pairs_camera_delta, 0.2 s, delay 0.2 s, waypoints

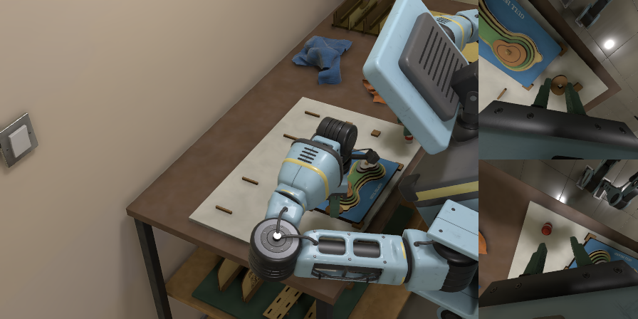R 433 -91 1812, 7 77 63, 10 63 -77, 47. L 220 109 1604, 6 76 64, -4 64 -76, 28. Base. Camera 2027, -8 -77 -64

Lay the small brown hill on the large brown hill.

R: position x=+22 y=-10 z=+18 rotation rx=+0.3 ry=+0.2 rz=-0.3 | L: position x=+14 y=-29 z=+33 rotation rx=-3.6 ry=-36.6 rz=-31.0 grip=-28 | base forward=-1 left=+0 turn_left=+0.0
